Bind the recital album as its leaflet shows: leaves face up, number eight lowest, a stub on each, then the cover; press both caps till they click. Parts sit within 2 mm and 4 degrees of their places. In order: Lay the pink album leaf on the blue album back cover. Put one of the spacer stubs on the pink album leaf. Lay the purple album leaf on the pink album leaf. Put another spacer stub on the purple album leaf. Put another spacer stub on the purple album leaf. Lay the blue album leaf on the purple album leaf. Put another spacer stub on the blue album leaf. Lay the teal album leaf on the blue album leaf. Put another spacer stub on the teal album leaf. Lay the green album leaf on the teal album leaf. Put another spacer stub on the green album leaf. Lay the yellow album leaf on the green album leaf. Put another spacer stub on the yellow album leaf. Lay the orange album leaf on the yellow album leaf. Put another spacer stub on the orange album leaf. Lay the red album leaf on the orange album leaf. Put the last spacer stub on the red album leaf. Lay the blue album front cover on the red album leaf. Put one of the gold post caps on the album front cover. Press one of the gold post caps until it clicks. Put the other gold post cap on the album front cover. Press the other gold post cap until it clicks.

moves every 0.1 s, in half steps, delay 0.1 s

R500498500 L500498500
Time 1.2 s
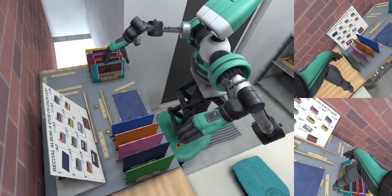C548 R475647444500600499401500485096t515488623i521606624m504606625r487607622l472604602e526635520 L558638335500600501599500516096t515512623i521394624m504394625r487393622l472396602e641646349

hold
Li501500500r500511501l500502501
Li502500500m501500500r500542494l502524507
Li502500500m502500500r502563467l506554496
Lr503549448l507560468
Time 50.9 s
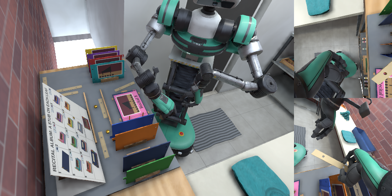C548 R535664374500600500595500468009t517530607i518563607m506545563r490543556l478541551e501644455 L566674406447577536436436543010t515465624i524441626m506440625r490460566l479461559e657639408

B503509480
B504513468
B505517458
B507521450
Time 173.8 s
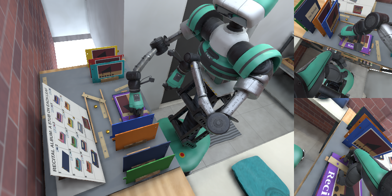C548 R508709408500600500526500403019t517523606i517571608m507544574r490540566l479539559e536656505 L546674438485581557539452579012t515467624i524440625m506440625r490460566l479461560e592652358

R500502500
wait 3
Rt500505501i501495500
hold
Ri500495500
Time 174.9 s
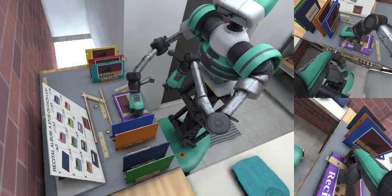C548 R508709408499600500526500403011t517528606i518564608m507544574r490540566l479539559e536656505 L546674438485581557539452579012t515467624i524440625m506440625r490460566l479461560e592652358

Rt500504500i501495500
Rt500501500i500499500
Rt500502499i500496498m500500499
Rt500505497i501493496m500500497r500500497l500500497
Rt501507497i502491496
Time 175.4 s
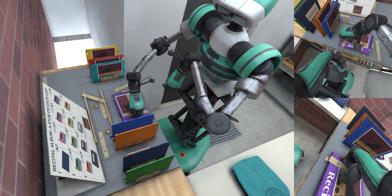C548 R508709408500600499526500403008t517530607i518563608m507544574r490540566l479539559e536656505 L546674438485581557539452579012t515467624i524440625m506440625r490460566l479461560e592652358

Rm500500497r500500497
Ri502490496m500500497r500500497l501501498
Rm500500497l501501498
Rm500500497r500500497l501501498
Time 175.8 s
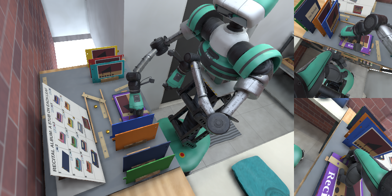C548 R508709408500600499526500403008t518530607i519563608m507544569r490540561l479540555e536656505 L546674438485581557539452579012t515467624i524440625m506440625r490460566l479461560e592652358

Rm500500497r500501497l500500498
R501498504 L496498487503496506500
R501492504m500500497r500501497l500500498 L488500464505492517500
R500486503 L477500436506484527500
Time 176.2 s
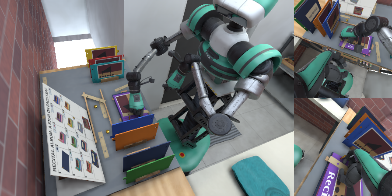C548 R508709408500600500526500403008t518530607i519562608m507544565r490541558l479540553e536656506 L544674435478579558539453579012t515467624i524440625m506440625r490460566l479461560e596652354

R500480500 L464498413508478537500
R501480499t500508496m500501498r500501499l500501499 L454492403503472544500
R501480499 L446484403496468545500e565478458
R497478500 L444476410486464544500e534486478
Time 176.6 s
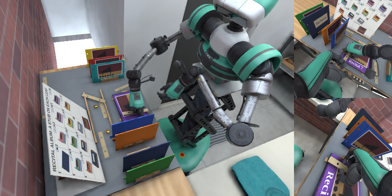C548 R508705408499600500526500403009t518530607i519562608m507545563r490542556l478541551e535655506 L534672415446566551535463586012t515467624i524440625m506440625r490460566l479461560e612648342

R496476498499498499500 L447472415479458539500e509500497
R496472496497496500500 L461470424475452535500e494526520
R497468491497494500500 L479470437475448529500e488554545
R502466484500492500500 L498472449478446524500e489568561
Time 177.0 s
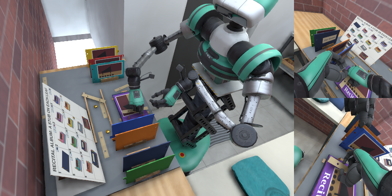C548 R507701407500600499528499404009t518530607i519562608m507545563r490542556l478542551e534654506 L525667398420556523516483597012t515467624i524440625m506440625r490460566l479461560e613649343

R506470480503490500500 L514476459480444519500e489566566
R508478479503490500500 L520482472484450515500e503572578
R508484479503492500500 L523486481488458511500e525582595
R506490483501494499500 L524492485491464505500e533572593
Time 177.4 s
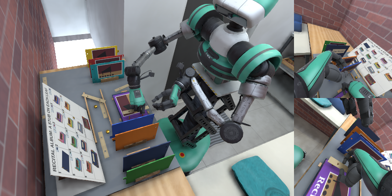C548 R508695403500600500534500406009t518530607i519562608m507545563r490542556l478542551e532652501 L527662389412546485481496598012t515467624i524440625m506440625r490460566l479461560e612663356

R503498489500496500500 L523494489493470504500e527548574
R502502496 L516494493496480504500e519528549
R501500499500498500500 Le511514523
hold
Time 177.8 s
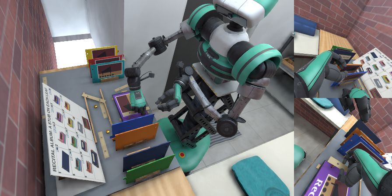C548 R509695401500600500537500407009t518530607i519562608m507545563r490542556l478542551e532651498 L531661385416543467464499593012t515467624i524440625m506440625r490460566l479461560e617674372

hold
hold
R500498500
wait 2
R501508499
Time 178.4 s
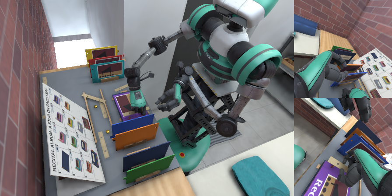C548 R509695401500600500537500407009t518530607i519562608m507545563r490542556l478542551e532651497 L531661386416542467463499593012t515467624i524440625m506440625r490460566l479461560e617675373

R501520499500502500500
R501524499
R500520500 L500498500
R500516500
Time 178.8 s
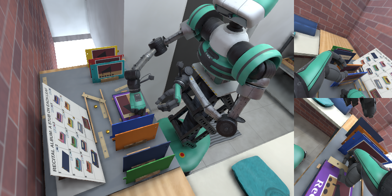C548 R509699401500600500536500407009t518530607i519562608m507545563r490542556l478542551e533652497 L531661386416542467463499593012t515467624i524440625m506440625r490460566l479461560e617675373

R500512500
R500506500
Rt501509495i501492496r499501500
hold
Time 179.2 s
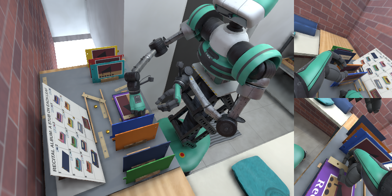C548 R509702401500600500536500407009t518530607i519562608m507545563r490542556l478542551e533653497 L531661385416542467463499593012t515467624i524440625m506440625r490460566l479461560e617675373

hold
hold
R501502501
R501506501
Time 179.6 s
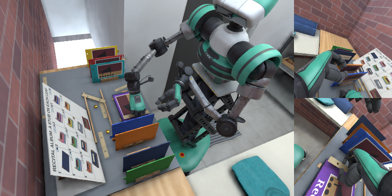C548 R509702401500600500536500407009t518530607i519562609m507545563r490543556l478542551e533653497 L531661386416542467463499593012t515467624i524440625m506440625r490460566l479461560e617675373

R501510501500498500500
R500514500
R500522500
R501524501
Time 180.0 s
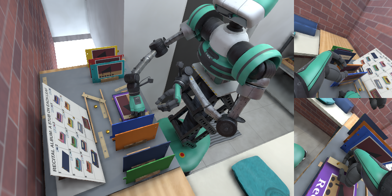C548 R509705401500600500537500407008t518530607i519562609m507545563r489543556l478542551e534654496 L531661385416542467463499593012t515467624i524440625m506440625r490460566l479461560e617675373

R501514501
hold
hold
Rt500506497i500493497
R500498500t500502499i500498499
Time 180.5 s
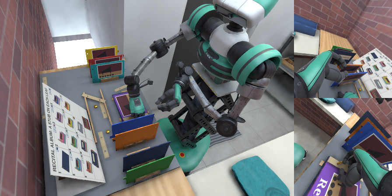C548 R509708401500600500537500407008t518530607i518562609m507545563r489543556l478542551e535655496 L531661386416542467463499593012t515467624i524440625m506440625r490460566l479461560e617675373

Rt500499500i500501500
hold
Rt500497501i500502500
Rt499494500i499507499m500499504r500499502l500499501
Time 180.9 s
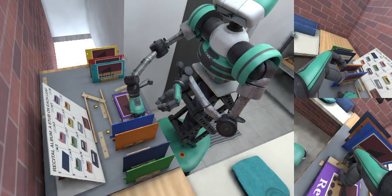C548 R509708401500600500537500407010t518529607i518563609m507545563r489543556l478542551e535655496 L531661386416542467463499593012t515467624i524440625m506440625r490460566l479461560e617675373

Rt499495500m500499506r500498506l501498505
Rt499497499m500500507r500500505l500499504
R500494500m500500506r500500503l500499502
R500478500m500500505r500500502l500500502
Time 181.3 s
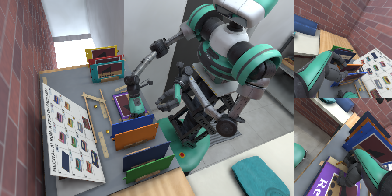C548 R509708401500600500537500407018t517524607i517570608m507544569r490542561l478540555e535655496 L531661386416542467463499593012t515467624i524440625m506440625r490460566l479461560e617675373

R500458500r500500502
R501446501m500500502r500500502
R503438500r500500502l501500502
R500426500
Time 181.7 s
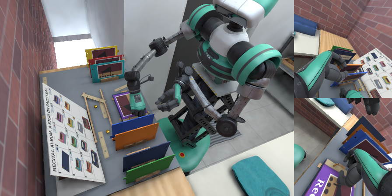C548 R509697401500600500537500407018t517524606i517570608m507544574r490541564l478540558e533652497 L531661386416542467463499593012t515467624i524440625m506440625r490460566l479461560e617675373

R500420500
R500432500i500499500r500499501l500500501
R500452500501500499500
R500474500
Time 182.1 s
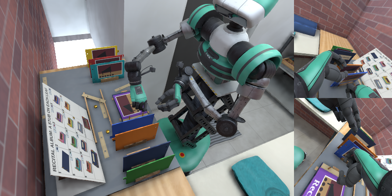C548 R509684401500600500537500407018t517524606i517570608m507544574r490541565l478540559e530649497 L531661386416542467463499593012t515467624i524440625m506440625r490460566l479461560e617675373

R501490499
hold
R500498500
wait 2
R494490506 L493500501493512496500e517502498
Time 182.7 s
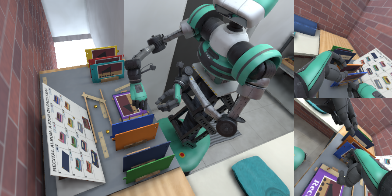C548 R509682401500600501537501407018t517524606i517569608m507544574r490540566l478540559e530647497 L531661385416542467463499593012t515467624i524440625m506440625r490460566l479461560e617675373

R491482511 L483502502486524488500e530504494
R487472518500502500500 L473502504481538483500e540502490
R483466522 L466502505475548480500e536490468
R478458529 L464504506472552477500e525476445
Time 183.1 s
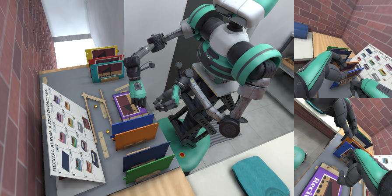C548 R507679403500600501537501407018t517524606i517569608m507544574r490540566l478540559e529646498 L527662386414547478480510597012t515467624i524440625m506440625r490460566l479461560e621675371

R475454532501502499500 L462506506472554477500e514466434
R474452533e488478522 L459506509474554475500e507460435
R477452536 L459506512472554474500e498458441
R476452539 L457508513471554472500e491456447
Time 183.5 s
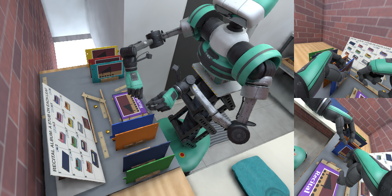C548 R502670410501600501535501406018t517524606i517569608m507544574r490540566l478540559e526642502 L519664389420560500522530593012t515467624i524440625m506440625r490460566l479461560e624669359

R479454539501502499500 L454512516471552472500e481456454
R481450541 L451510519472552474500
R482452542 L449514521471552472500
R482456545 L447518526469552474500
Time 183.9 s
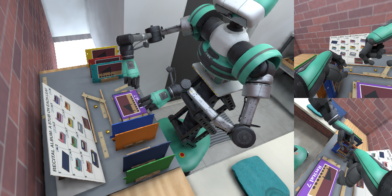C548 R498660418501600501534501406018t517524606i517569608m507544574r490540566l478540559e524638508 L510668393436576514561539569012t515467624i524440625m506440625r490460566l479461560e619659350

R483456546501500501500 L444520531469552474500
R486456546 L443522536468550472500
R489458549 L443522538467550474500
R490460551503498500500 L443526541465550475500
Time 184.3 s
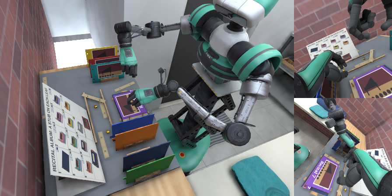C548 R494650428500600501534501406018t517524606i517569608m507544574r490540566l478540559e523634513 L498674400459590514588535531012t515467624i524440625m506440625r490460566l479461560e606652348

R493460551 L444526545465550475500e415458526
R495462552 L445528547464550477500e414456538
R496466556501498501500 L447528548462548478500
R499470559 L451528550462548481500
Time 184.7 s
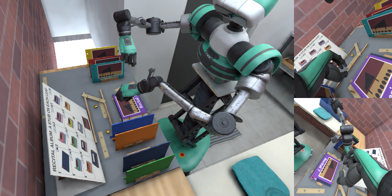C548 R492642440500600502535502406018t517524606i517569608m507544574r490540566l478540559e523631520 L487681408480598500597520488012t515467624i524440625m506440625r490460566l479461560e588643353

R500476561501498501500 L454530550462550481500
R500482561500496500500 L457532547464552482500e432460576
R497494558 L461534546465552484500
R492518541499498499500 L467540540465548486500
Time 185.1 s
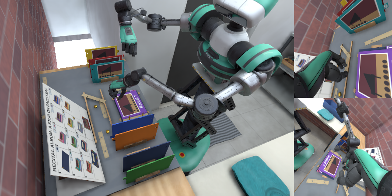C548 R492637453498600502537503407018t517524606i517569608m507544574r490540566l478540559e526629528 L477688418491597478587497450012t515467624i524440625m506440625r490460566l479461560e572634368

R484536521 L475548538469544488500
R482538501499500496500 L485548522480530494500
R483532488 L493544510490514498500
R489524486499502499500 L499538501
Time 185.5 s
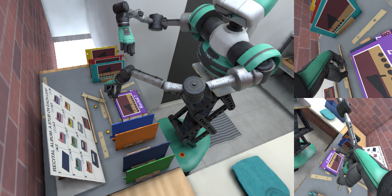C548 R489643459500600501538501407018t517524606i517569608m507544574r490540566l478540559e528631532 L471699425490591461566477429012t515467624i524440625m506440625r490460566l479461560e564632387

R492514491 L501530501
R496504496 L501516499
hold
R500498500
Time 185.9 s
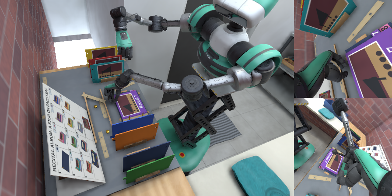C548 R487647456500600501537500407018t517524606i517569608m507544574r490540566l478540559e528633530 L471705425489591459565476428012t515467624i524440625m506440625r490460566l479461560e564635392

hold
hold
hold
L506498503
L508500503
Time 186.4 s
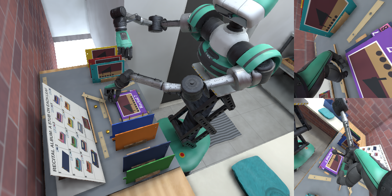C548 R487648456500600500537500407018t517524606i517569608m507544574r490540566l478540559e528633530 L471705425489591459565476428012t515467624i524440625m506440625r490460566l479461560e564635392

L510500502
L508500500
L508500500
L507500502
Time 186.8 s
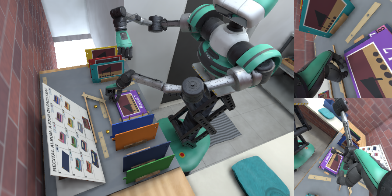C548 R487647456500600500537500407018t517524606i517569608m507544574r490540566l478540559e528633530 L473706425489591459565476428012t515467624i524440625m506440625r490460566l479461560e565635390

hold
hold
hold
L493484496
L486468494
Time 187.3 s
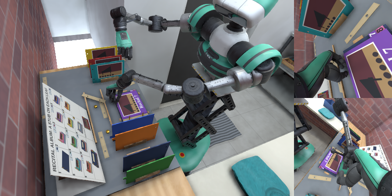C548 R487648456500600500537500407018t517524606i517569608m507544574r490540566l478540559e528633530 L473706425489591459565476428012t515467624i524440625m506440625r490460566l479461560e565636389

L487444495
L496426498e491464481
L499428499e491458479
L500446497e493470487
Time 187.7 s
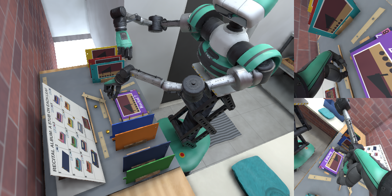C548 R487648456500600500537500407018t517524606i517569608m507544574r490540566l478540559e528633530 L471696425489591459565476428012t515467624i524440625m506440625r490460566l479461560e564630387

L500472500
L500490500
hold
hold
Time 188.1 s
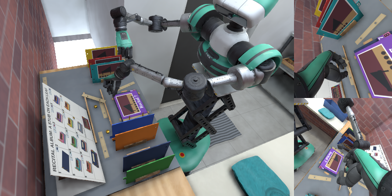C548 R487648456500600500537500407018t517524606i517569608m507544574r490540566l478540559e528633530 L471689424489591459565476428012t515467624i524440625m506440625r490460566l479461560e563626385

hold
Rt500500501i499502502m500500501
Rt501495509i499509511m499501512
Rt502482517i501522517m498510532
Rt499471515i503530512m499539546
Rt498471506i506523504m501559535
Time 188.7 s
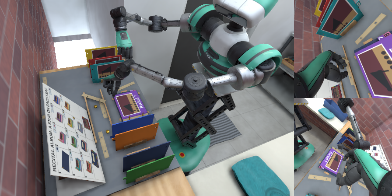C548 R487648456500600500537500407042t518512621i517588624m505548600r490540566l478540559e528633530 L471689424489591459565476428012t515467624i524440625m506440625r490460566l479461560e563626385

Ri506511500m502543516
Rt498493499i504504499m501524501
Rt499498500m500510500
Rm500506500
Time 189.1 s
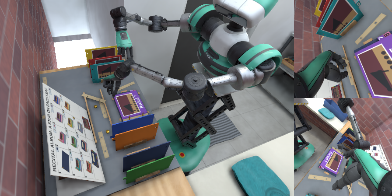C548 R487647456500600500537500407096t515488623i523603625m506602625r490540566l478540559e528633530 L471689424489591459565476428012t515467624i524440625m506440625r490460566l479461560e563626385

hold
hold
R497492500498486504500t500509501i500496500m500495499 L510494490510490504500t500504500i500496500m500496500
R494488500497472511500t500515501i500490500m500489499 L522490479522480509500
R494488494497460523500t500514501m500489500 L535488467534468515500
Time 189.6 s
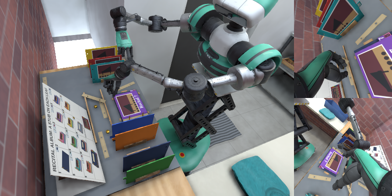C548 R486647457499600500541500409096t515491624i523601626m506604625r490540566l478540559e527632530 L471688424489592461568478429014t515468624i524439625m506439625r490460566l479461560e564626382

R495492489498454532500t500512500i501495498m500487500 L545486463541458519500
R498500483499456542500t500513500i501493499m500488500e500496503 L550480460546456522500
R502510482497462549500t500513500i500488500m500488500 L555480462546454522500
R506518480497470555500t500512500i500487500m500488500 L560478465545454524500
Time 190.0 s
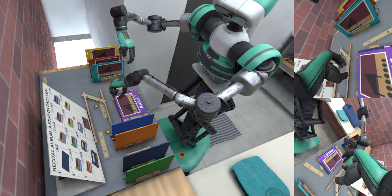C548 R484646454477597495566512426065t515509625i524590625m506588625r490540566l478540559e526631528 L480686417483597485586507449020t515471624i524436625m506436625r490460566l479461560e576633360

R509526478496476559500t500509500i500488500m500488500 L563476467543454525500
R512532475497480561500t500509500i500488500m500488500 L566474468542452526500
R515536475499484562500t500499500i500499500m500499500 L569476468542452526500
R518538475499488562500t500505498i500497499m500497499r500500499l501500499 L571476468540452528500
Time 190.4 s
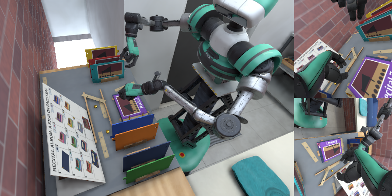C548 R484651449439578485567541439036t515522625i524573625m506572625r490540566l478540559e530634535 L493680411466594508593535489020t515471624i524436625m506436625r490460566l479461560e597644347

R519540476499490562500t500503500i500495500m500496500r500500501l501500500 L573474469539450529500
R519540479500490561500t500503500i500498500m500498500r500500501 L574476473536448529500e593554513
R519538482502492557500t500507499i499497500m500497499r500500498l500500499 L571478476536448529500e583548523
R517536483502494551500t500499500i500501500m500501500r501500500l500500501 L568480476536448529500e573548533
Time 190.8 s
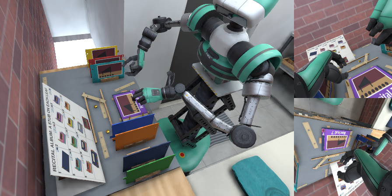C548 R487659443412542479546569444028t515526624i524569625m506569625r490540566l479539559e537639542 L508674405442580517579551534020t515471624i524436625m506436625r490460566l479461560e619656347

R519534485502496548500t500503500i500497500m500498500r500500499l500499500 L567484475536446526500e563548542
R520534489506498547500t500498501i500499500m500500501r500500501l500500501 L563490476535444525500e551548551
R521532491507498545500t500502500m500499500 L559494477535444525500
R521534493509498547500t500498500 L553500480536444523500
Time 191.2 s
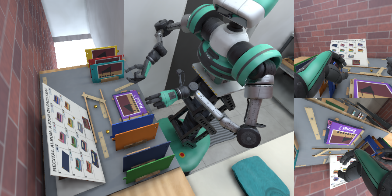C548 R491665440403507476519583447025t515528624i524568625m506568625r490540565l479539559e543646543 L522670399422562509547549573020t515471624i524436625m506436625r490460566l479461560e632666355

R524534496512500547500m500499500 L546506478535444522500
R531534501517500547500 L539512477536444521500e510538571
R535534508523502550500 L532516475538444519500e501534571
R542532515529504550500i500499500 L519524474536444518500e495532576
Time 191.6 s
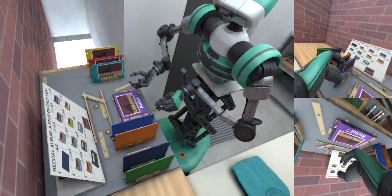C548 R496672439406476474490589455026t515526624i523568625m506567625r490540566l478539560e549654542 L532670393412547490505530595020t515471624i524436625m506436625r490460566l479461560e638674368

R545528521533506546500 L508532473535448516500e499530595
R539518521529506536500 L493534476528460512500e495522579
R527510516521506525500 L483528480518474505500
R513504507512504513500 L485516487510488502500
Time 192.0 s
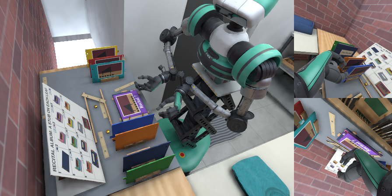C548 R506677442417453469459588476026t515526624i523567625m506567625r490540566l478539560e554660541 L534676387414542469468504595020t515471624i524436625m506436625r490460566l479461560e637680385

hold
hold
hold
hold
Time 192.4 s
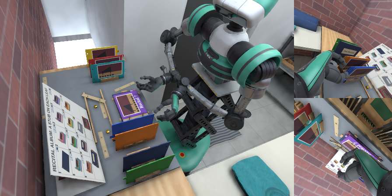C548 R508678443420450467453587482026t515526624i523567625m506567625r490540566l478539560e555660541 L532678385416542467463499593020t515471624i524436625m506436625r490460566l479461560e635681388

hold
R500498500
hold
L497498500
L485502495
L469508491
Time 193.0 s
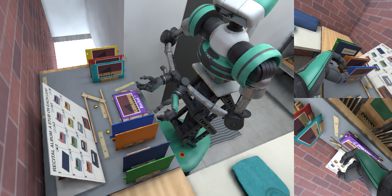C548 R508678443420450468453587482026t515526624i523567625m506567625r490540566l478539560e555660541 L532678385416542467463499593020t515471624i524436625m506436625r490460566l479461560e634681388

L463512488
L465514486
L469514488
L476512490
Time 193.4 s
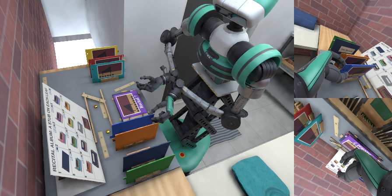C548 R508678443420450468454587482026t515526624i523567625m506567625r490540566l478539560e555660541 L525681383416542467463500593020t515471624i524436625m506436625r490460566l479461560e630681389

L486504494
hold
hold
hold
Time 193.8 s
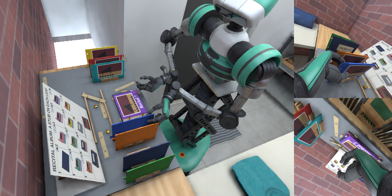C548 R508678443420450468453587482026t515526624i523567625m506567625r490540566l478539560e555660541 L521683381416542467463499593020t515471624i524436625m506436625r490460566l479461560e627681389

Lt500494500i500504500m500505500
hold
Lt500494500i500505500m500505500
Lt500495500i500505500m500505500
Lt500495500i500505500m500505500
